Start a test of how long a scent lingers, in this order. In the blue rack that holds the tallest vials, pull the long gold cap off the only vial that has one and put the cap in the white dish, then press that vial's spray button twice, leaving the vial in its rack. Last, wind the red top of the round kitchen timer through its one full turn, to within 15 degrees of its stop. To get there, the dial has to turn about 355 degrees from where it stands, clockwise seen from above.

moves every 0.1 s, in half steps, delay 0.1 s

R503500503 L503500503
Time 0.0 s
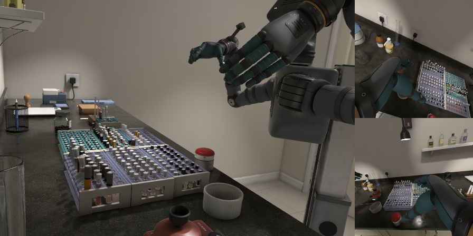C512 R528499508497563423406472481096t515488623i521606624m504606625r487607622l472604602e570538572 L530498391446563556550471581096t515512623i521394624m504394625r487393622l472396602e605515369

Lm500502500
Li498500500m500519499r500511501l500502501
L503498500i496500500m500544485r500542494l502524507
Li495500500m502556462r502564467l506554496
Li496500500m502543456r503553448l507562468
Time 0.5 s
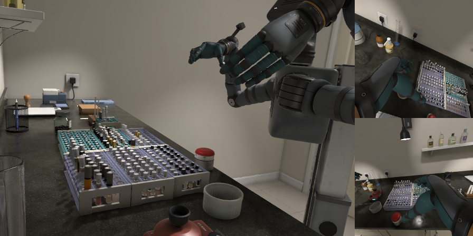C512 R528500509497563423406472481096t515488623i521606624m504606625r487607622l472604602e570538572 L530498391446563556550471581087t515512623i518395624m504426619r487420621l473409608e605515369

Lm502520467r502526452l504540454
Ll502514464
Lm500502493r500500492
Lm500500495l501500497
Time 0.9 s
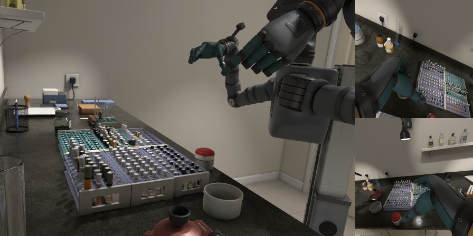C512 R528500508497563423406472481096t515488623i521606624m504606625r487607622l472604602e570538572 L530498391446563556550471581071t515512623i515395624m506457578r490460568l478462565e605515369

Lr500499499l501500498
Ri501500500r500489501l500498501 Ll501500498
Ri502500500m501500500r500458494l502476507
Rm502500500r502436467l506446496 Ll500500498
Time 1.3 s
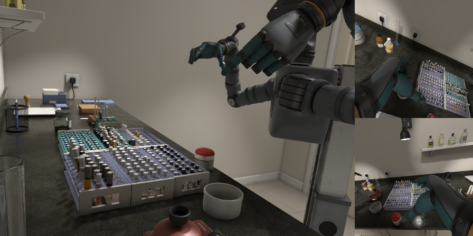C512 R528500508497563423406472481096t515488623i521606624m504606625r487605622l472604602e570538572 L530498391446563556550471581072t515512623i515395624m506457574r490460567l479462562e605515369

Rm502500500r503447447l507438468
Ri501500500r502475452l504460454
Rl502486464 Ll500499499
Rr500500493
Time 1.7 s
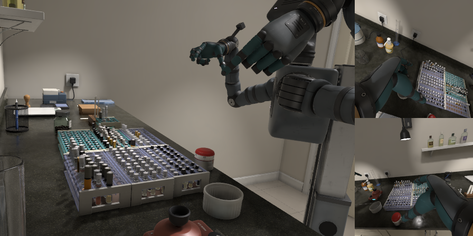C512 R528500508497563423406472481096t515488623i523605624m506606625r490540571l478538570e570538572 L530498391446563556550471581072t515512623i515395624m506457574r490460566l479462561e605515369

Ri500498501r500500497l501501493 Li500503501
R481508482496500499500t500506501i500491501m500494500 L473510501491510498500t500494501i500511501
R446524456489502494500t500511501i500486501m500488500 L428526501480524496500t500489501i500516501
R421534439486502492500t500511501i500488500m500488500 L396538498474534494500t500488501i500514500
